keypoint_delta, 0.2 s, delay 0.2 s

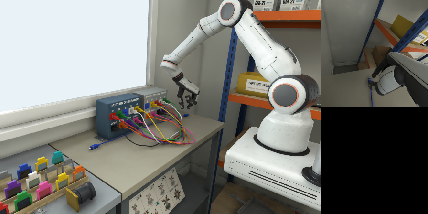R 173 363 1209, -4 99 14, 98 1 20, 4, tips 21 48 177, 22 85 178, 9 62 105, -14 57 94, -30 56 85. Base. Camera 427, 2 30 95, 100 -6 0

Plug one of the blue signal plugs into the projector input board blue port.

R496499491514501506506501492t500500500i500500500m500501499r500500499l500500500 B500500500
